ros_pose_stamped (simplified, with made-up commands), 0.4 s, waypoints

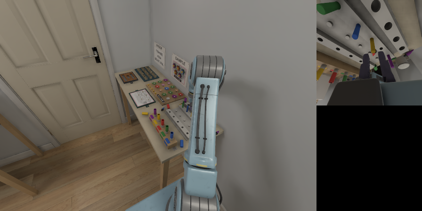R 487 -333 75, -12 6 -99, -50 -87 1, 20. Camera 14 147 664, 67 -34 -66, -45 -89 0
pose: {position: {x: 0.4866, y: -0.3335, z: 0.0746}, orientation: {x: -0.964, y: 0.257, z: 0.065, w: 0.014}}
gripper: {position: 0.0197}

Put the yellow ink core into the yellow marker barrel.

pose: {position: {x: 0.4862, y: -0.3358, z: 0.0564}, orientation: {x: -0.964, y: 0.257, z: 0.066, w: 0.015}}
